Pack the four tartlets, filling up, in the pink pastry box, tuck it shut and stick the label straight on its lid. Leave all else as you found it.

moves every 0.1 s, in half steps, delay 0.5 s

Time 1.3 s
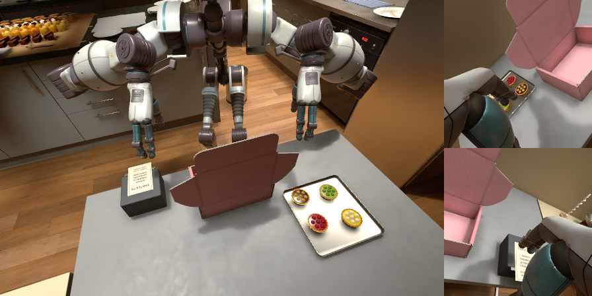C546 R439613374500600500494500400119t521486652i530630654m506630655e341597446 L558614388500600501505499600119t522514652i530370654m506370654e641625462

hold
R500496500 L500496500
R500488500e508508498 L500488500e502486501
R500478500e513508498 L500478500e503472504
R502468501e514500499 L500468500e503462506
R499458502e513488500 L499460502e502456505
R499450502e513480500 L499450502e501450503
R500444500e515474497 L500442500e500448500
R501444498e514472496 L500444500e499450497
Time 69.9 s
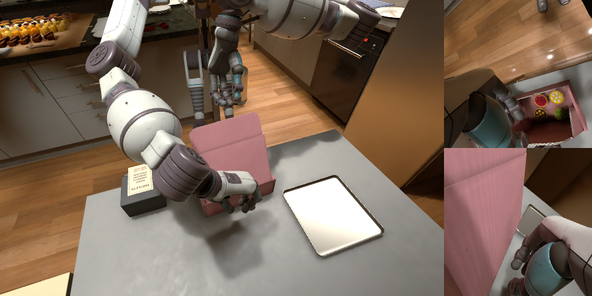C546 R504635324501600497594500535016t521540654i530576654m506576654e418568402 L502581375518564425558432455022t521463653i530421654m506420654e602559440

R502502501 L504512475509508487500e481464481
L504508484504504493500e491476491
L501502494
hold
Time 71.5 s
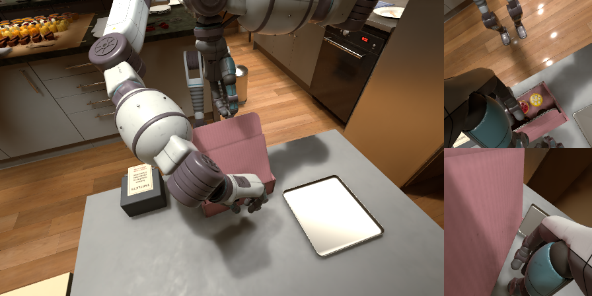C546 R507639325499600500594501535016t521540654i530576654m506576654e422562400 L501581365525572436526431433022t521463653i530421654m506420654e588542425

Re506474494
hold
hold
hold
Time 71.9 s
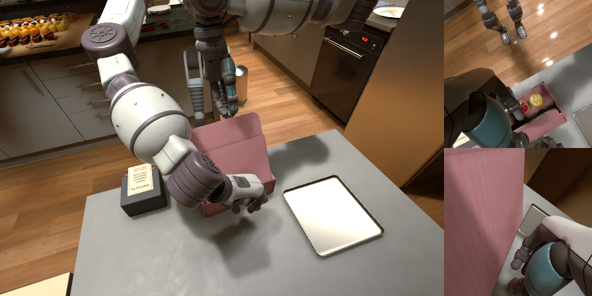C546 R507639325499600500594501535016t521540654i530576654m506576654e421554398 L501581365525572436526431433022t521463653i530421654m506420654e588542425

hold
R504502509 L504510493502500501500t500498500
R508506518 L505522487t500499500
R510510524 L507532483t500496499i500502500
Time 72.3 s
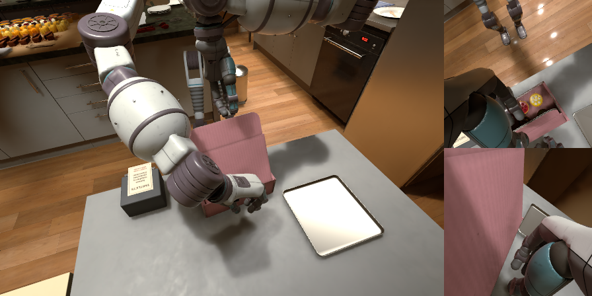C546 R507638325499600500594501535016t521540654i530576654m506576654e422549396 L501580365525572435526431433022t521463653i530421654m506420654e588541425

R509508521 L508530481502500501500t500499500i500501500
R505504512 L507528483t500501500
L505524487t500496499i500502499m500501500
L502516492t501490497i500505498m500503499
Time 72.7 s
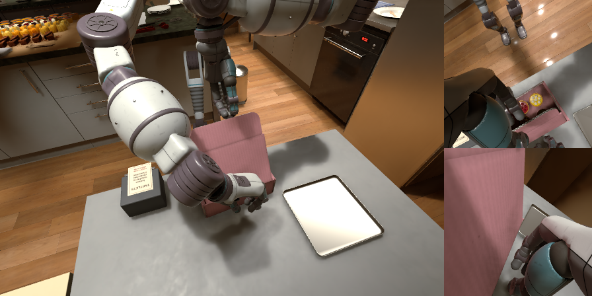C546 R508639326499600500594501535016t521540654i530576654m506576654e421549396 L502582364525573436526431432021t521462653i530421654m506420654e588542425

Lt501487497i500507498m500504499
hold
Lt499508503i500495502m500499501
Lm500501501
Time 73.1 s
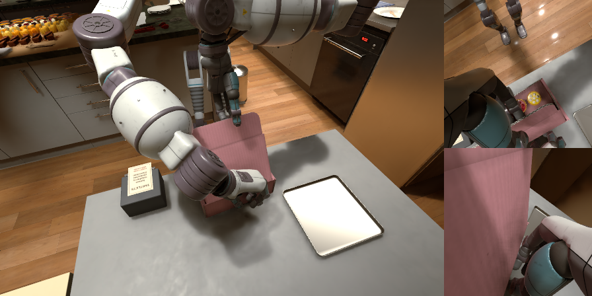C546 R509640330499600500594501535016t521540654i530576654m506576654e419549397 L503588360525574437527432431019t521461653i530422654m506420654e588545425

Lm500503501
hold
Lt500501500m500504500
Lm500505500
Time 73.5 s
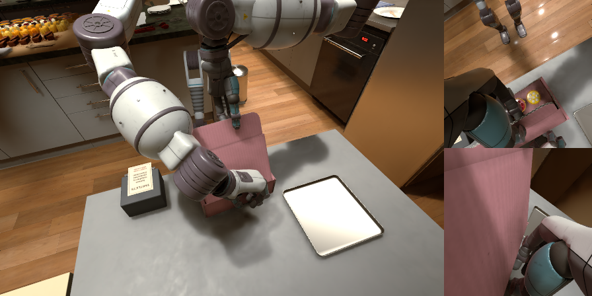C546 R509640330499600500594501535016t521540654i530576654m506576654e419549397 L503590359524574437527432432004t522450650i530428653m506424653e588546426

hold
Lm500505500
Lm500505500
Lt500499500i500501500m500502500
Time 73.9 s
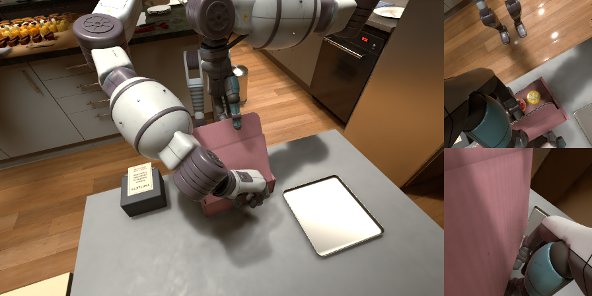C546 R509640330499600500594501535016t521540654i530576654m506576654e419549397 L503590359524574437527432432016t521460654i530422655m506426654e588546426

Lt501493498i500504499m500500499
Lt500498500i500502500m500501500
Lt500496500i500504500m500502500
Lt500502501i500504501
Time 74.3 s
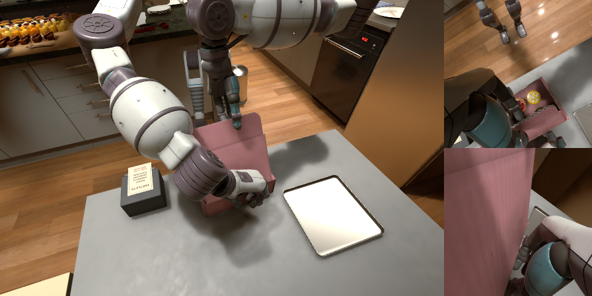C546 R509640330499600500594501535016t521540654i530576654m506576654e419549397 L503590359524574437527432432013t521460653i530422655m506432655e588546426

Li500505500m499500500
Li500506500
Li500507500m500499500
Li500506500
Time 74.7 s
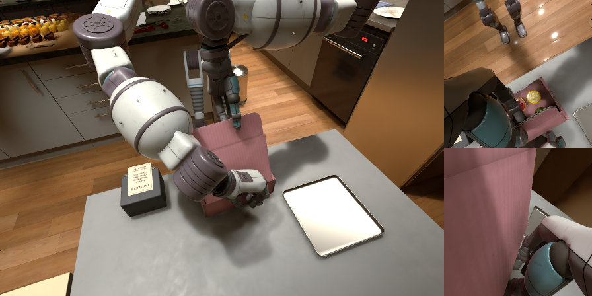C546 R509640330499600500594501535016t521540654i530576654m506576654e419549397 L503590359524574437527432432008t522457653i530424654m506433654e588546426

Lt500495499i500502499m501502500
Lt500489498i500504498m500504499
Lt501485496i499506497m500506498
L498504508491500495500t501485495i499507497m500506497
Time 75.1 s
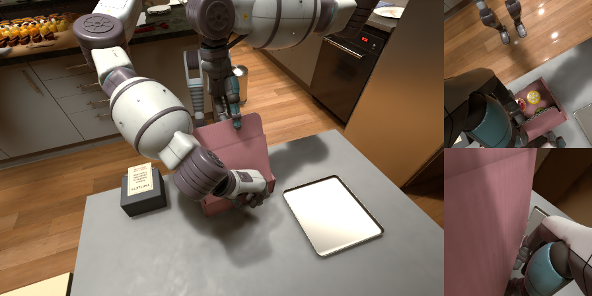C546 R509640330499600500594501535016t521540654i530576654m506576654e419549397 L503590359524574437527432432006t522459654i530430655m505434654e588546426

L494510515480500491500i499508497m501507497
L491514520473502490500
L491512520473502490500
L492514519470500488500
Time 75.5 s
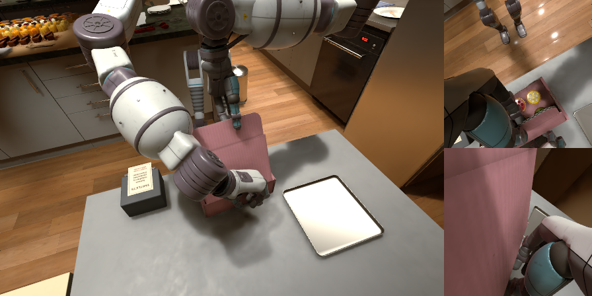C546 R509640330499600500594501535016t521540654i530576654m506576654e419549397 L503590359524574437527432432001t522455653i530434654m506435655e588546426

L493516517465500488500
R500500500 L494518515464500487500
L494518515464500487500
L495518513465500486500e489508494
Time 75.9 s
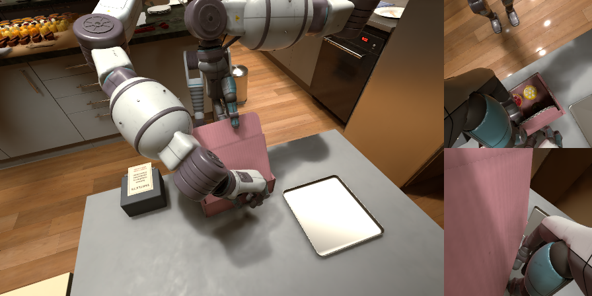C546 R509640330499600500594501535016t521540654i530576654m506576654e419549397 L502591362528562427522422442000t521455653i529436654m506435655e589546426

L493520512465500486500e486508492
L494520511464500487500
Ri500501500 L495522509462500486500
L498524508462500486500
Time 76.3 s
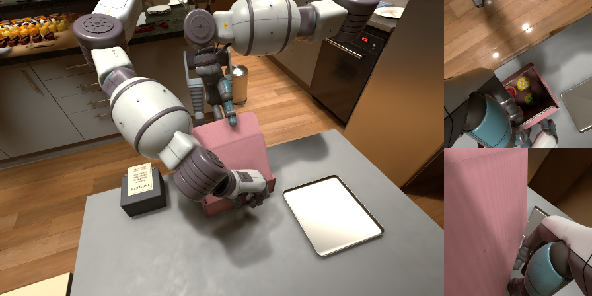C546 R509640330499600500594501535016t521540654i530576654m506576654e419549397 L501594365533540414514408463000t521456653i529436654m506435655e589548427

L498524508464502487500t502484496i500506498
Ri500501501 L499526506465502488500
Ri500500501 L498526504468500487500
L499518502480500491500
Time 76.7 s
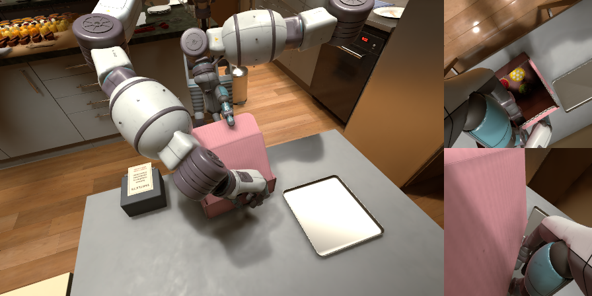C546 R509640329499600500594501535016t521540654i530576654m506576654e419549396 L500597367536514408505401487001t521456653i529436654m506435655e587551426

hold
hold
hold
L501514498488500496500
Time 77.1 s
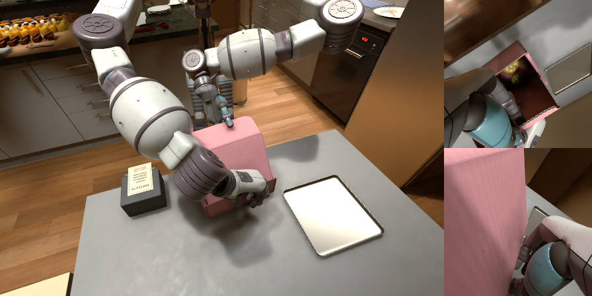C546 R509640330499600500594501535016t521540654i530577655m506576654e419549397 L500601368536487408495401512000t521456654i529436654m506435655e582555425

L502528496480500494500
Ri501500499 L504536493482500495500
L505536487488502496500e488512498
L508534481
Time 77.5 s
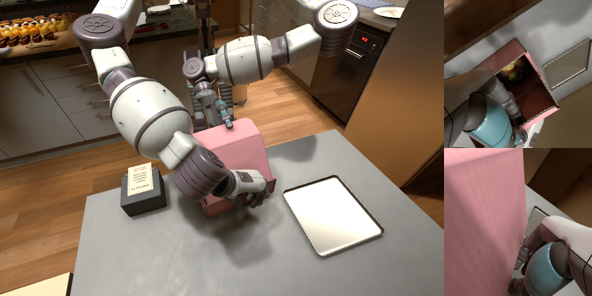C546 R509640330499600500594501535016t521540654i530576655m506576654e419549396 L500603368536481408493402518000t521456654i529435654m506435655e580557424

L509528480t501489496i500503498m500504498
L506508485508500502500t500497499i500501499m500501499
L502490496517500507500t500501500i500501500m500500499
L501476503520500509500t500501500i500501500
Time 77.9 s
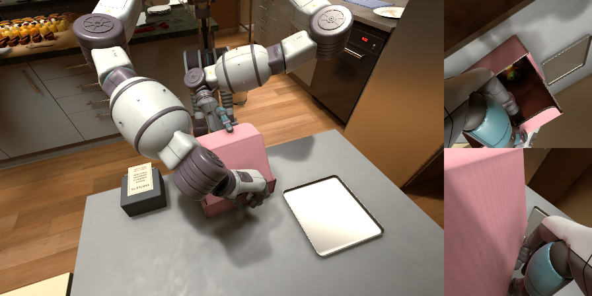C546 R509640330499600500594501535016t521540654i530576655m506576654e419549397 L500607367535470411489405528000t521456654i529437654m506436654e578560424

Ri500501501 L500476504521500507500t500501500i500499500m500499500
L499478506521500507500
Ri500501501 L498480508520500509500t501502500i500496500m500496500
Ri500501500 L496482512520500509500t501505499i500491500m500491500
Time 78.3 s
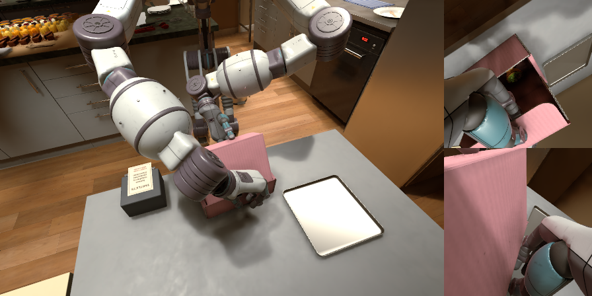C546 R509640329499600500594501535016t521540654i530575654m506576654e419550396 L501611365535472411489404526000t521456653i529436653m506435655e577561424

L495482513520500509500t501508499i500488501m500487500
L492480519527498510500t501511499i500486501m500486500
L491474525532498513500t501514499i500487501m500487500
L489470528534500513500t500511500i500487500m500488500
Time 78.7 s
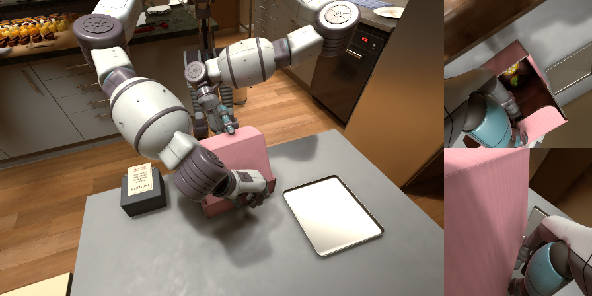C546 R509640330499600500594501535016t521540654i530576655m506576654e419549396 L501607366536487408495401512004t521459654i529435654m506435654e581558425

L489468524535500512500t500505500m500491500
Ri500499500 L493458512536500513500t499500500
L501444498535498514500t500497500i500498500e514464499
L507434483535498514500
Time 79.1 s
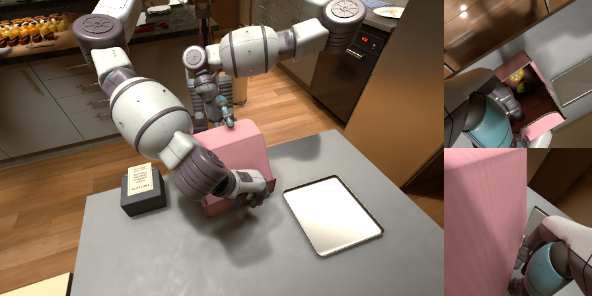C546 R509640330499600500594501535016t521540654i530577655m506576654e418549396 L500604370536506407502400494027t522469653i529421654m506420654e584556426

L512432470536500513500
L515442458536500513500
L518460449534498513500
L518484449534498513500
